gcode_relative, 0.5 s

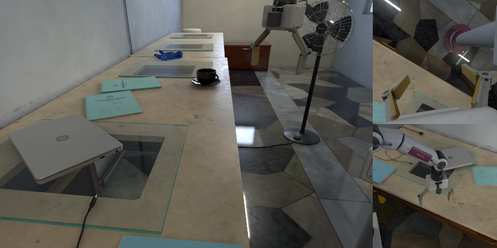R 47 -418 201, 0 0 -100, 0 100 0, 144. Camera 716 6 379, -54 -72 -44, -79 61 -2

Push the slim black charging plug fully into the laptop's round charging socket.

G91 G1 X42.8 Y1.1 Z-9.1 A-0.5 B-1.0 C-9.5 S139.0
